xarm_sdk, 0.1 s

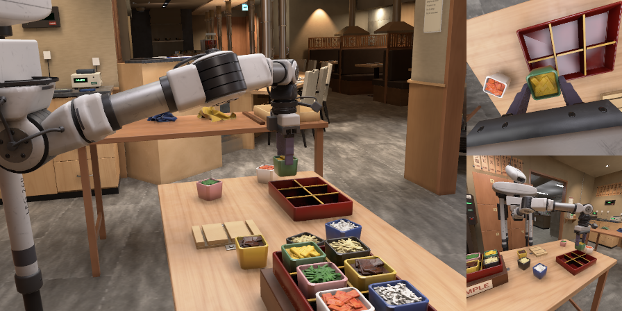R 738 377 109, 1 0 -100, 22 -98 0, 56. Base. Camera 631 -796 405, -3 97 -24, 100 2 -3
arm.set_servo_cartesian([738.2, 376.7, 109.0, 179.7, -0.4, 12.7])
arm.set_gripper_position(429)
base.move(0.0, 0.0, 0.0)

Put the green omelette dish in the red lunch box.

arm.set_servo_cartesian([738.2, 376.7, 104.0, 179.7, -0.4, 12.7])
arm.set_gripper_position(398)
base.move(0.0, -0.1, 0.0)
